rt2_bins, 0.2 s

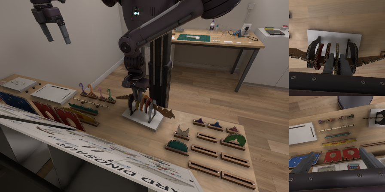R 413 -304 424, 0 0 -100, 0 100 0, 110. L 363 55 152, 0 0 -100, -7 -100 0, 15. Base. Camera 798 323 586, -68 -36 -64, -43 90 -5

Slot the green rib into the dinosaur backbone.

0 128 128 128 128 128 128 0 128 128 129 128 128 128 207 128 128 128
